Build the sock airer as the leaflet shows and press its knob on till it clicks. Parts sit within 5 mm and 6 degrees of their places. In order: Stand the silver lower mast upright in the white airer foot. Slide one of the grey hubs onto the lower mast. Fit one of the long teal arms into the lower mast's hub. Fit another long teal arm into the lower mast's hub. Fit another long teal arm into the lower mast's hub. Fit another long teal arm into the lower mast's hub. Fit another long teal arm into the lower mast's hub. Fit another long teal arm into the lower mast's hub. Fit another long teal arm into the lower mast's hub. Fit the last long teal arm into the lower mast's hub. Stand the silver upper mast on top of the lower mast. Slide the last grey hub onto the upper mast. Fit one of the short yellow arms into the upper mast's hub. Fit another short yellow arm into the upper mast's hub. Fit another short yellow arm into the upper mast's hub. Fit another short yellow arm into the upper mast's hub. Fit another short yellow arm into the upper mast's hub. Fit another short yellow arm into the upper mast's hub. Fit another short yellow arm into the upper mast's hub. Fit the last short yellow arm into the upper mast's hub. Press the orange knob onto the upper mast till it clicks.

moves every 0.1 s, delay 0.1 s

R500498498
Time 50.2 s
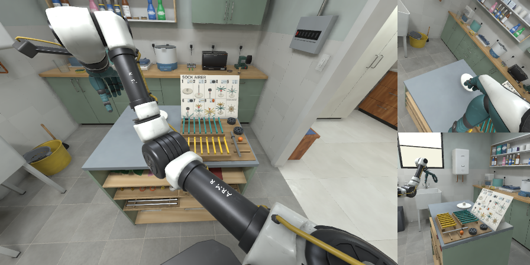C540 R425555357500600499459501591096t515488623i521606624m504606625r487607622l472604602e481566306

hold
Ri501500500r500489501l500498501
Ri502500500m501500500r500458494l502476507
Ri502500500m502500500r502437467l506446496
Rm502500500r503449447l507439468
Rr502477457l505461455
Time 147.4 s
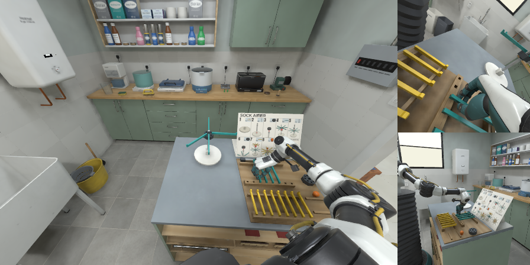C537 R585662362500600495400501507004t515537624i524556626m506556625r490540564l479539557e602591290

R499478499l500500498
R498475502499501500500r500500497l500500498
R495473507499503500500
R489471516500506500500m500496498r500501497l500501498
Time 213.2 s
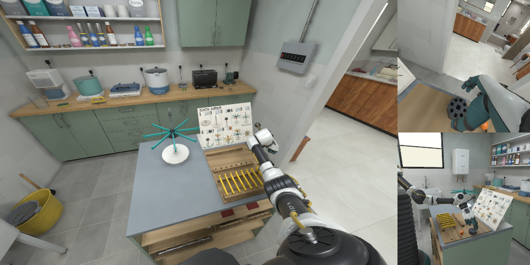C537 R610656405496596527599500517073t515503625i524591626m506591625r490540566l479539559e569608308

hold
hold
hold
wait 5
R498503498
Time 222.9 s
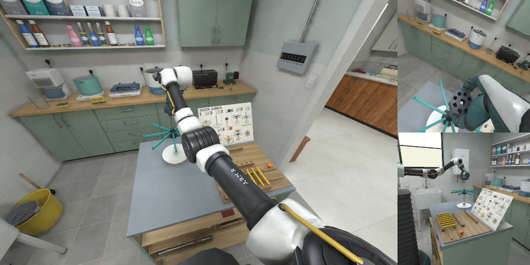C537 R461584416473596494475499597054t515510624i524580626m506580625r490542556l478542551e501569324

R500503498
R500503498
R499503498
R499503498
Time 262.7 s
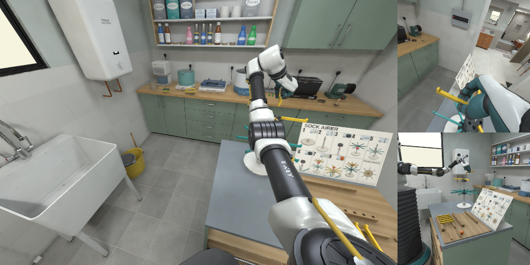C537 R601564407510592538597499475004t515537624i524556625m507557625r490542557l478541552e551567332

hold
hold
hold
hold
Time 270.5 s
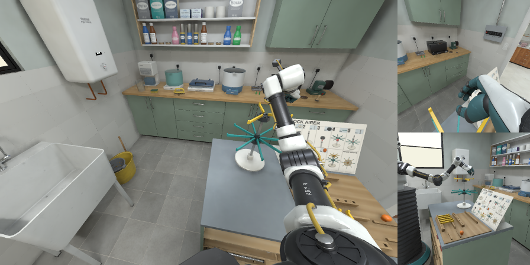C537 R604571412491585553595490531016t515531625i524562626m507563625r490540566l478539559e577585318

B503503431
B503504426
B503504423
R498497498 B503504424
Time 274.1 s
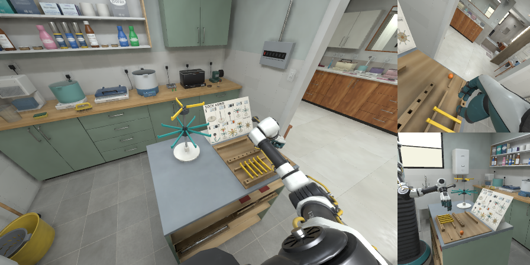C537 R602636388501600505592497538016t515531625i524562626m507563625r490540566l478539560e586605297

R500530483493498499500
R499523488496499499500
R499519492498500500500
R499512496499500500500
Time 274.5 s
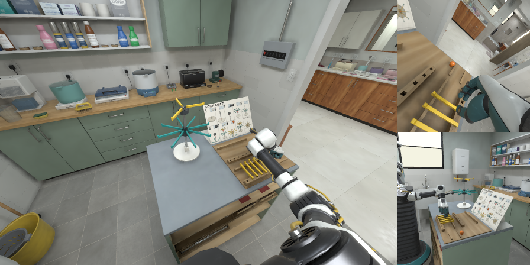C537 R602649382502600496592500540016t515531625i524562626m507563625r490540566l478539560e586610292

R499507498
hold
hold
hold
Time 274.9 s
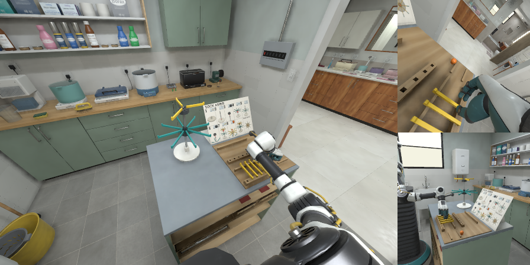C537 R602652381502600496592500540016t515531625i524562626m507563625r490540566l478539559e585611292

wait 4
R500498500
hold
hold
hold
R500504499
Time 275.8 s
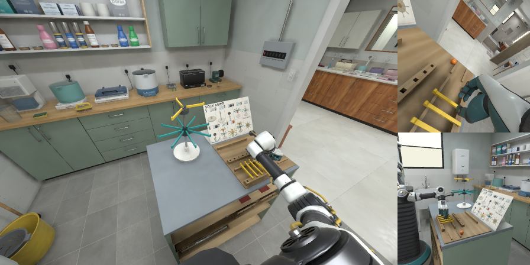C537 R603652381502600496592500540016t515531625i524562626m507563625r490540566l478539560e585611292

R500510499
R500517499
R500520499
R500516499
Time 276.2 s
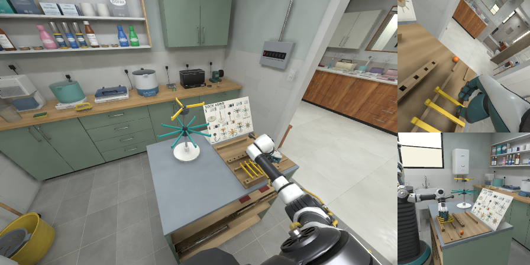C537 R603659381502600495592500540016t515531625i524562626m507563625r490540566l478539559e582614291

R500509499
R499503500
R499500499
hold
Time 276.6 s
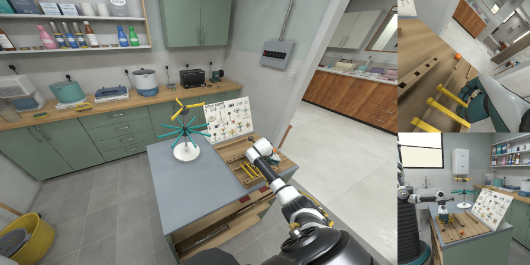C537 R603662381502600496592500540016t515531625i524562626m507563625r490540566l478539560e581615291

hold
R500499499t500505500i500494500m499495500
R500500499
Rt500505500i500494500m500495500
Rt500505500i500494500m500495500
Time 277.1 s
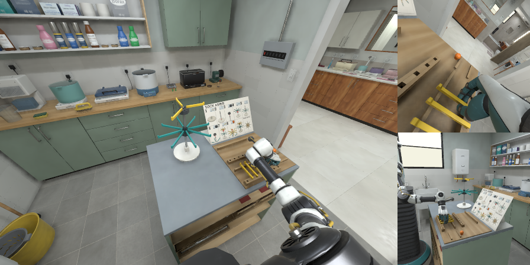C537 R604663381502600496592500540008t515535625i524557626m506558625r490540566l478539559e581615291

Rt500501500i500497500m500495500
Rt500502499m500499500
Rt500507498i499496499m500499499l501500499
R499498499t501511496i498495498m500498498r500500497l501500497
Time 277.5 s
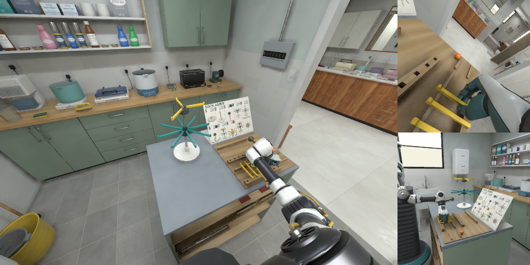C537 R604663381502600496592500540006t515535625i524555626m506556626r490540566l478539559e581615291

R499494499t501510497
R499489499t501510497i499494498m500496498r500500497
R499483499r500500497l501501498
R499478500l501501498
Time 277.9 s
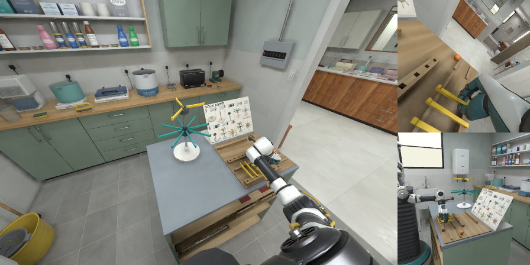C537 R603660381502600496592500540004t515537624i524555626m507556625r490540563l479539557e582614291

R496473502499498499500r500500497l501501498
R491471505498495499500r500501497l500500498
R481468510498491500500
R471468514499488500500r500501498l500500498
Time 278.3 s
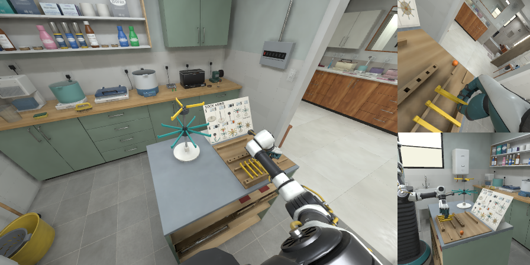C537 R599648384503600494588500547004t515537624i525554626m507556625r490540559l479540553e583611294

R463466517499487500500
R459465517499486501500
R458466517500485501500t502509497r500501499l500501499
R457467516500485501500
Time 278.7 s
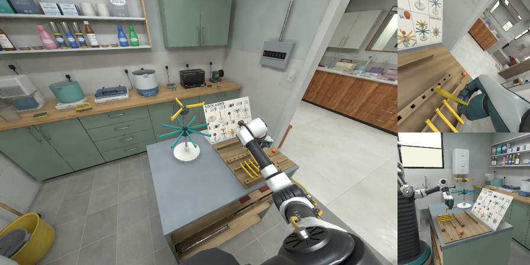C537 R586635390503600493579501561004t515537624i525554626m507556625r490541558l479540552e576612300

R456467514500486502500
R456467513500486502500
R457468512501486501500
R456467512501486501500
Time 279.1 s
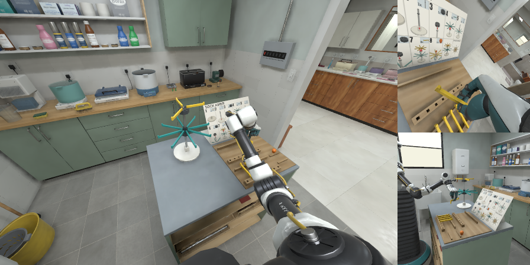C537 R567622397503600494564503577004t515536624i525554626m507556625r490542557l478541552e562611309

R456467511501486502500
R455467511501486502500
R456468510501486501500
R456467509501486501500
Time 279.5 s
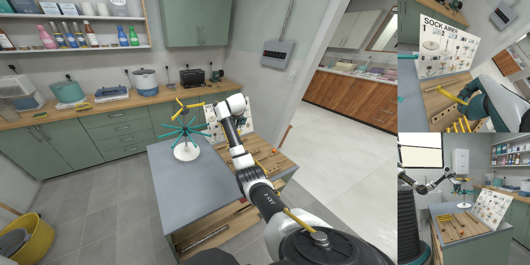C537 R549609403502600496547503588004t515536624i525554626m507556625r490542557l478541552e546607317

R456466508501486502500
R456467507501486502500
R455466507502486501500
R454467506502486501500
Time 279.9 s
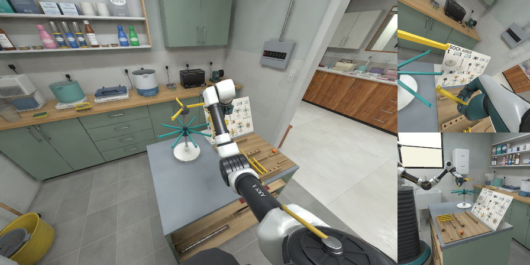C537 R530595407501600497527502596004t515536624i525554626m507556625r490542557l478541552e532598323

R454468506501486501500
R454469505501486500500
R453470504502486500500
R451471504502486500500
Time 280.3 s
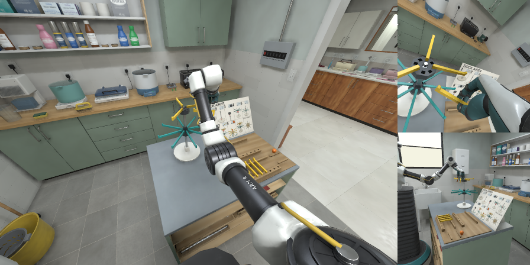C537 R510582410501600499506501600004t515536624i525554626m507556625r490542557l478541552e518586326

R450474504502486500500
R450478503502486500500
R448483502502485500500
R449488502502485500500
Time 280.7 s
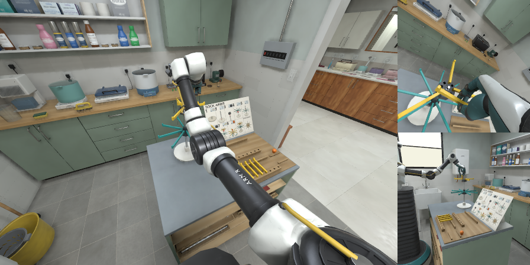C537 R489572413501600501485499599004t515536624i525554626m507556625r490542557l478541552e507573326

R454495501502486499500
R461501501502487499500t503509498m499495498r500501499
R471507501501489499500
R481509501500492500500
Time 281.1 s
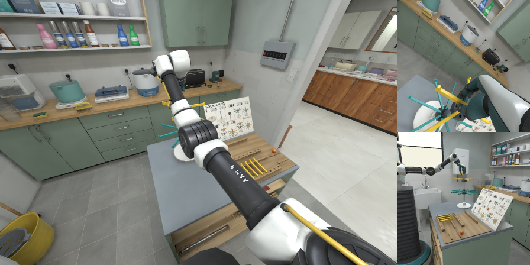C537 R470572415503600503463498593004t516536625i525554626m506556625r490542556l478541551e499561324

R491509500500496500500
R497505499
R499502498
hold
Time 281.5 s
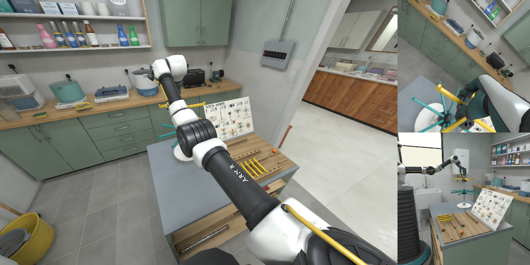C537 R467576415503600503460498592004t516536625i525555626m506555625r490543556l478541551e498561323

hold
hold
R500499497
hold
R500499497
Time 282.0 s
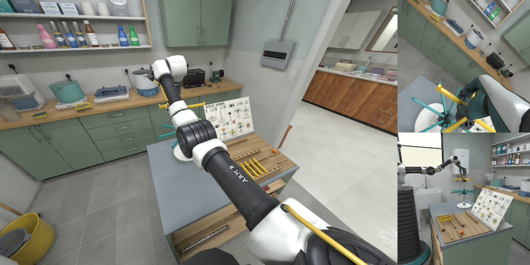C537 R467576415503600504460498592004t516536625i525555626m506555625r490543556l478541551e498562323

hold
hold
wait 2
Rt501509497i498494497m500497499
hold
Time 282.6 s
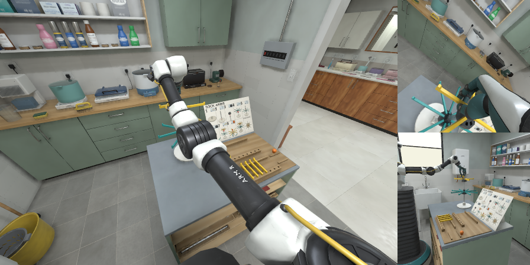C537 R467576415503600503460498592004t516536625i525555626m506555625r490543556l478541551e498562323

hold
hold
R500498497501500500500
R501500497502502499500
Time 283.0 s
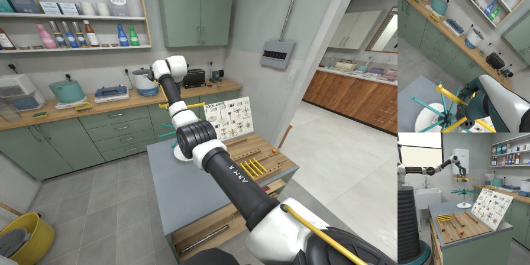C537 R467576415503600504460498592004t515536625i524554625m506556625r490543556l478541551e498563323

R501501497502503499500
R500501497
R499502498501500500500
R499504498
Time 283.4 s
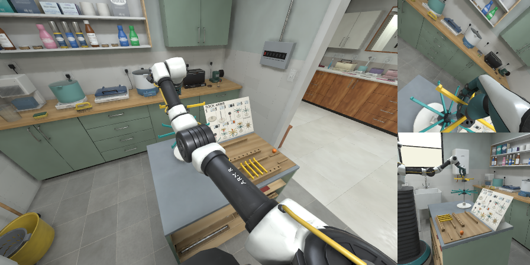C537 R468577415504600506462496593004t515536625i524554625m506556625r490543556l478541551e497566323

R500498498
hold
hold
hold
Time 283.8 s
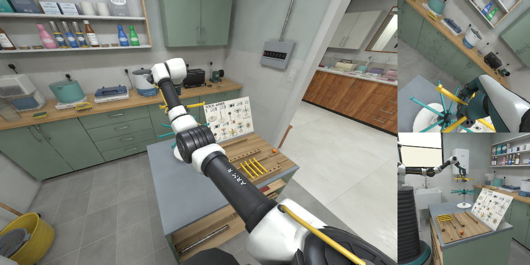C537 R468577415504600506462496592004t515536625i524554625m506556625r490543556l478541551e497566323

hold
hold
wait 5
Ri499495499m500496498
hold
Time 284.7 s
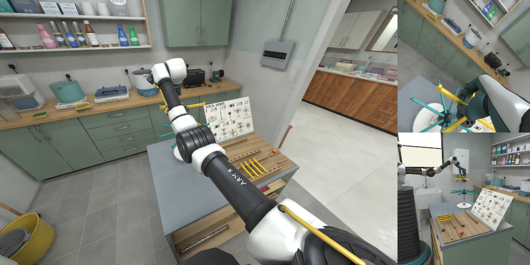C537 R468577415504600506462496592004t515536625i524554625m506556625r490543556l478541551e497566323

hold
R499497498
R499497498500501499500
R499498498501501499500
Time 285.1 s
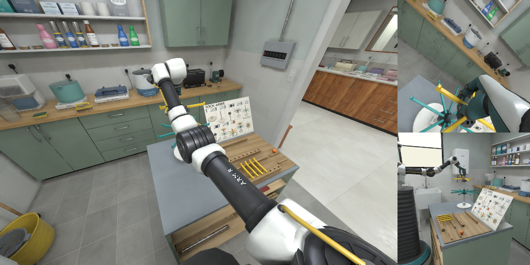C537 R468577415504600506462496593004t515536625i525555626m507556625r490543556l478541551e497566323

hold
R499500498
R499501498
R500503498
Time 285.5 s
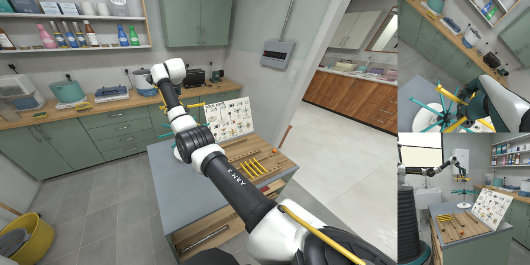C537 R468577415504600507463495593004t515536625i525555626m507556625r490543556l478541551e497566323

R500503498
R500503498
R499504498
R499504498
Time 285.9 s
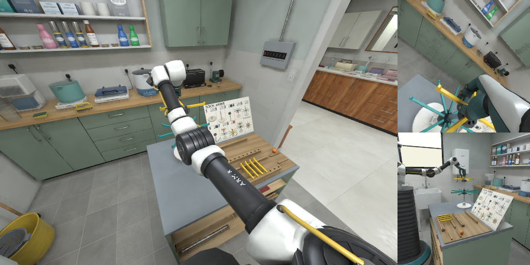C537 R468580415504600507463495593004t515536625i525555626m507556625r490543556l478541551e497568322

R500504498
R500504498
R500504498
R500503498
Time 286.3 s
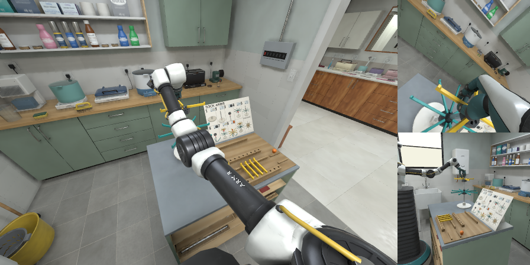C537 R468582415504600507463496593004t515536625i525555626m507556625r490543556l478541551e497570322

R500501498
hold
hold
R500499498500500501500
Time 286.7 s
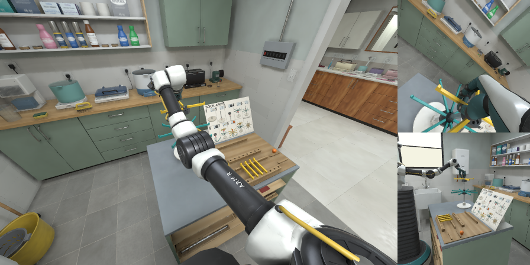C537 R468583415504600507463495593004t515536625i525555626m507556625r490543556l478541551e497571322

R500499498499500504500
R501499498499499506500
R501498498500499504500
hold
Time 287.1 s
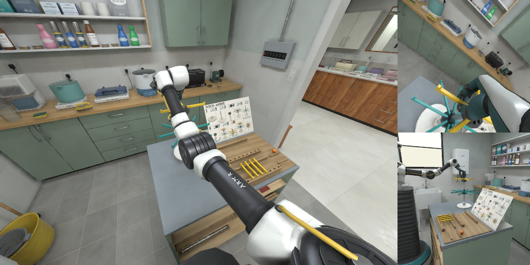C537 R468583415498600506462494592004t515536625i525555626m507556625r490543556l478541551e499573322

hold
hold
R499498498
R499498498
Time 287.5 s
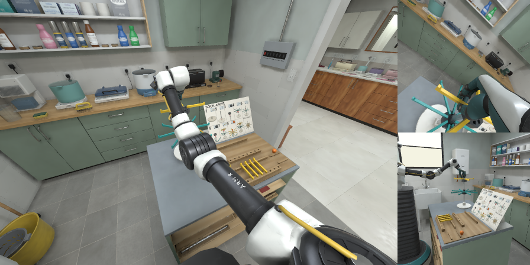C537 R468584415498600506462494592004t515536625i525555626m507556625r490543556l478541551e499573322

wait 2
Rt501505499i499496499m499497499
R499499498t500501500i500499500m500499500
Rt500498500i500502500m500502500
Rt500497500i500504500m501504500
Rt500494500i501512501m500507500r500499501l500500501
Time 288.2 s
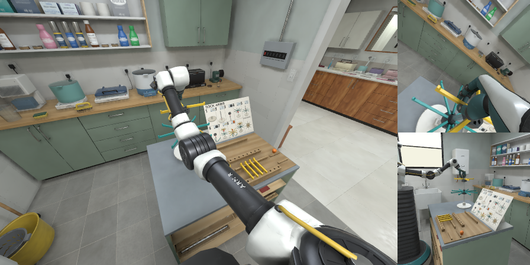C537 R468584415498600506462494592006t515535625i525555627m507556626r490543556l478541551e499573322

R500497498t500496499i499508499m500505500r500499504l500499504
R500491498t500499500i499503499l500499503
R501484498500501501500t500501500r500499507l501499506
R508478497501504502500t500501500l501499504
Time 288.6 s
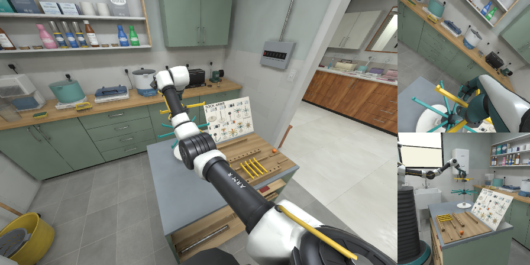C537 R468583415498600506462494592018t515530624i524564626m507562625r490541560l478540554e499572322

R518476495502508504500r500499505l501499504
R534481494502512506500
R548492494502516507500l500500501
R556507493501518507500
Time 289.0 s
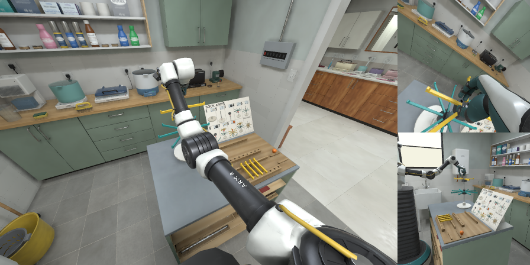C537 R476574414493599509473490596016t515531624i524563626m507562625r490540566l479539559e502575324

R558519492501518507500
R557529490501518506500
R554533489501517505500
R553536488500517505500
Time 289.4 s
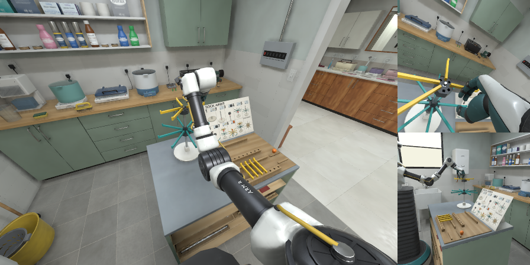C537 R502583410485598515504486599016t515531624i524563626m507562625r490540566l479539560e519597321

R551536488500516505500
R551538487500516504500
R550537486501516504500
R549537485501516504500
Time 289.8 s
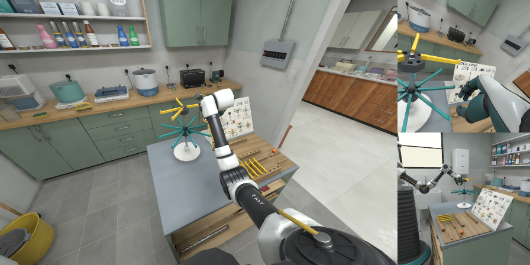C537 R522598406483597519526486596016t515531624i524563626m507562625r490540566l479539560e535609316

R550538484500516504500
R550537484500516504500
R549537483501517503500
R548536482501517503500
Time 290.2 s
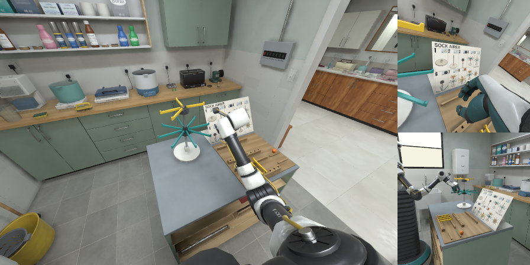C537 R543615400482595524548487587016t515531624i524563626m507562625r490540566l479539560e559618303

R548536482500516503500
R549536481500516504500
R548536480500517504500
R548535479500517504500
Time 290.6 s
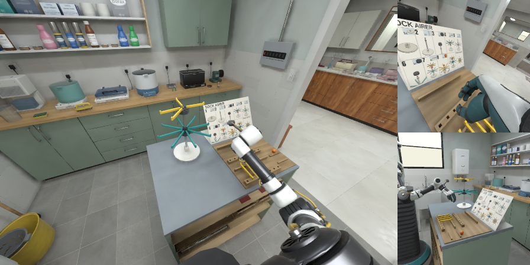C537 R567633392483594530571490570016t515531624i524563626m507562625r490540566l479539560e588613286

R547534479500516504500
R544533480500515504500
R539531480501515505500
R532527482501513505500
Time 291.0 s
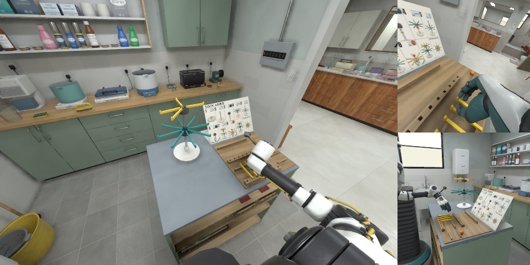C537 R584647385485593533584494554016t515531624i524563626m507562625r490540566l479539560e599604279

R524523484501510505500
R514521490501506503500
R505519496500503501500
R500514499
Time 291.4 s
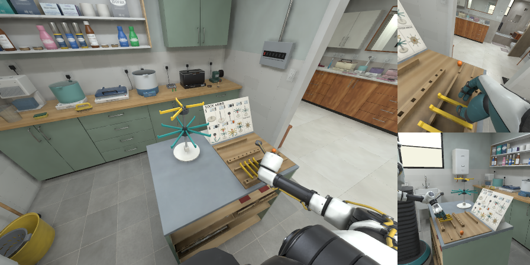C537 R595659378484591537591500541016t515531624i524563626m507562625r490540566l479539560e603602273

R498508500500500500500
hold
hold
hold
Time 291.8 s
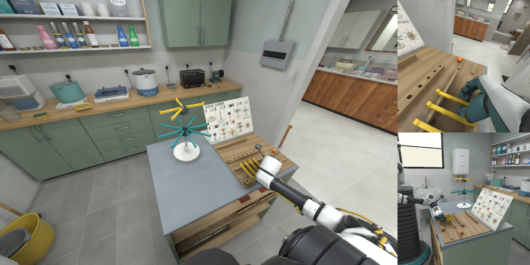C537 R595663378483591537592500540016t515531624i524563626m507562625r490540566l479539560e601605272

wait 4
R499499501
R499499502
hold
hold
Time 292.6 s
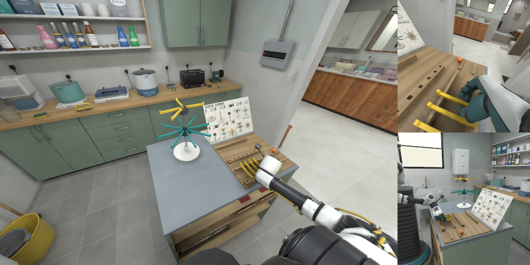C537 R595663379483591537592500540016t515531624i524563626m507562625r490540566l479539560e601606273

hold
R499500499t500505500i500494500m500495500
R499501500
Rt500505500i500494500m500495500
R499499500t500505500i500493500m500494500
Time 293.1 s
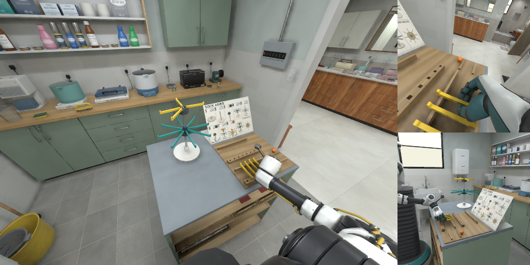C537 R595663379484591537592500540009t515535624i524558626m507559625r490540566l479539560e600606272

Rt500501500i500495500
Rt500502499i499497499m499499499
Rt500508497i499497498m499498498r500500499l500500499
Rt501511496i499497498m499498498r500500497l500500497
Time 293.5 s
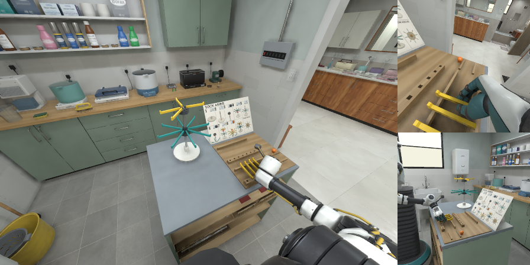C537 R595663379484591537592500540005t515534625i524554626m507555626r490540566l479539560e600606273

R499494500t501510497l501500497
R499489500i499495498m500496498r500500497
R499483500t501508498r500500497l501501498
R499478500l500500498
